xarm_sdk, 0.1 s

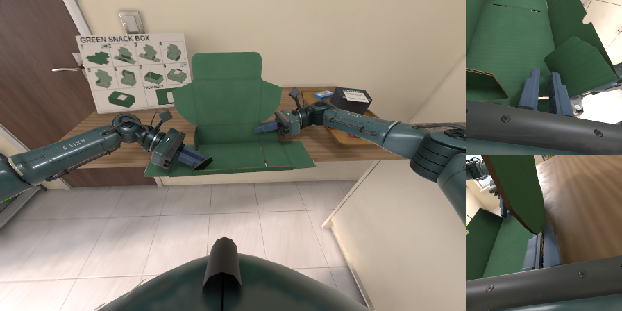R 574 -108 950, -5 98 -21, 98 1 -19, 2. L 454 73 922, -16 -87 -47, -98 18 0, 14. Base. Camera 111 -4 1261, 73 -3 -68, -5 -100 0
right.set_servo_cartesian([573.9, -107.9, 950.3, -138.7, -73.5, 50.6])
right.set_gripper_position(12)
left.set_servo_cartesian([454.4, 73.4, 921.6, 179.4, -62.1, -99.7])
left.set_gripper_position(109)
base.move(0.0, 0.0, 0.0)

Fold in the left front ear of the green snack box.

right.set_servo_cartesian([574.7, -108.0, 944.6, -141.1, -72.3, 52.4])
right.set_gripper_position(0)
left.set_servo_cartesian([466.3, 110.9, 933.9, 181.1, -60.5, -97.2])
base.move(0.0, -0.1, 0.0)
